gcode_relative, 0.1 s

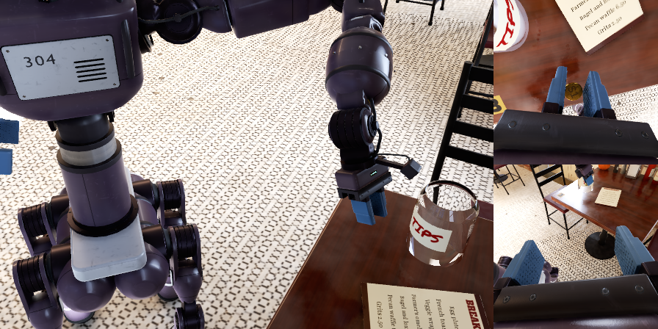R 453 -87 363, 3 97 -25, 99 0 12, 94. L 548 516 147, 39 16 -91, 38 -93 -1, 25. Camera 1154 76 782, -77 24 -59, 30 95 0

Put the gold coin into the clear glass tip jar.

T2 G91 G1 X0.0 Y18.0 Z14.3 A-0.3 B0.0 C2.4 S20.2
